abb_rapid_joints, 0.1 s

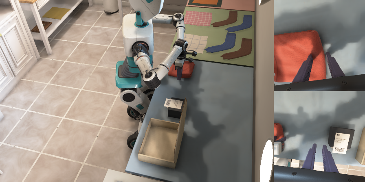R joints 129 81 -104 131 -69 104 72, 300 -329 217, 0 0 -100, -34 -94 0, 20. L joints 92 -12 -105 87 -89 84 -100, 339 -89 26, 5 16 -99, -31 -94 -16, 44. Torso joints 312. Base. Camera 64 -1725 1452, -3 72 -69, 100 -2 -7
T_ROB_R: MoveAbsJ [128.7,80.8,-104.0,130.7,-69.3,104.3,71.7], vmax, fine, tool0;
T_ROB_R: g_MoveTo 20.1;
T_ROB_L: MoveAbsJ [91.5,-11.5,-104.9,87.5,-89.1,84.1,-99.7], vmax, fine, tool0;
T_ROB_L: g_MoveTo 44.0;
Set_torso [312.0];
Set_base [0.0,0.0,0.0];

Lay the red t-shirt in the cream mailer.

T_ROB_L: MoveAbsJ [91.1,-12.1,-105.8,87.1,-89.8,83.9,-99.2], vmax, fine, tool0;
